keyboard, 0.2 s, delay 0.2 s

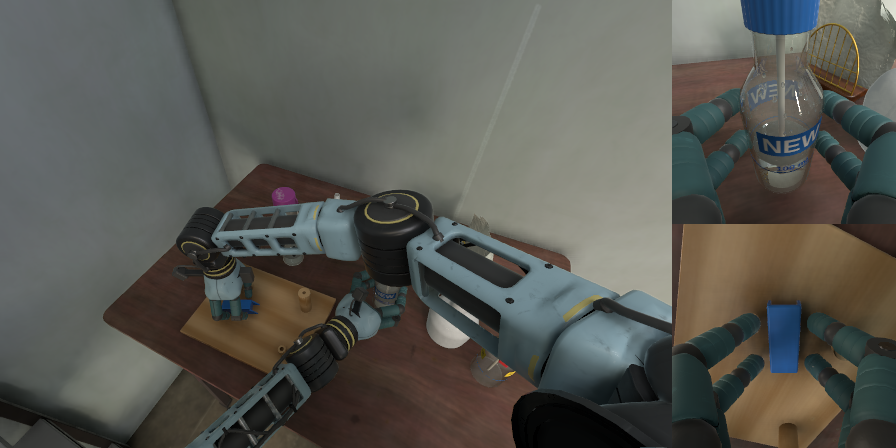R -207 605 334, 0 100 0, 1 0 100, 33, tips 19 -25 131, 19 25 131, -19 25 131, -19 -24 131. L 106 570 351, 65 17 74, 75 0 -66, 49, tips 18 30 130, 19 -34 131, -19 -34 131, -19 31 131. Base. Head -23 47. Camera 639, 0 73 68, 100 0 0

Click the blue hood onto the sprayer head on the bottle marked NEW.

R> x1 L> x14
